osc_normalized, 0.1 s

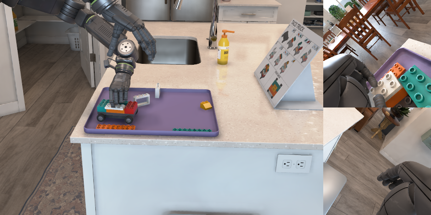R 575 -82 339, 0 0 -100, 100 0 0, 81, tips 13 -10 103, 18 89 104, 3 90 105, -11 90 102, -24 88 86. L 443 238 58, -1 -13 -99, 5 99 -13, 6, tips 15 -26 88, 15 -54 91, 6 -37 58, -8 -35 52, -18 -34 46. Base. Camera 778 -954 588, -14 91 -40, 99 15 1

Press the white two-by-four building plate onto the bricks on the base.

[0.000, 0.000, 0.000, 0.000, 0.000, 0.000, -1.00, 0.000, 0.000, 0.000, 0.000, 0.000, 0.000, 0.000, 0.000, 0.000, 0.000, 0.000, 0.000, 0.000, 0.000, 0.000, 0.000, 0.002, 0.012, 0.042, 0.000, 0.000, 0.85, -0.002, 0.010, 0.002, 0.000, -0.010, 0.000, 0.000, 0.000, 0.017, 0.000, 0.000, 0.000, -0.006, -0.006, 0.000, 0.000, 0.000, 0.000]
